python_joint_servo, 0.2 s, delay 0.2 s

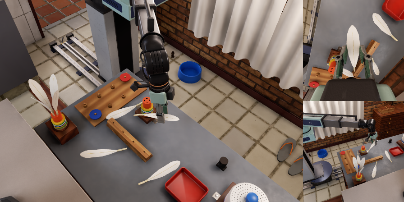R joints 36 93 150 150 5 -82 -66, 711 -457 124, 21 -4 -98, 47 -87 14, 31. Torso joints 693. Base. Camera 1089 -887 915, -45 44 -78, 70 72 1
arm.servo_j([0.631, 1.627, 0.150, 0.150, 0.092, -1.434, -1.146])
arm.gripper.move(0.031)
torso.move(0.693)
base.move(0.000, 0.000, 0.000)

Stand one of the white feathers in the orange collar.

arm.servo_j([0.675, 1.682, 0.115, 0.115, 0.212, -1.237, -0.958])
